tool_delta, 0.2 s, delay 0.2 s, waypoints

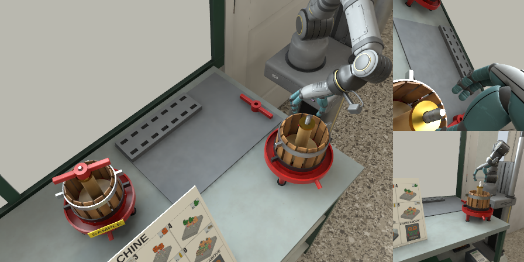R 258 764 621, 2 100 5, -94 0 34, 50, tips 12 8 105, 20 70 105, 6 70 105. Base. Camera 1024, -5 80 59, 100 6 0

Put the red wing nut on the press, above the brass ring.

R457540493502500539500t500500500i500500500m500500500 B500500500
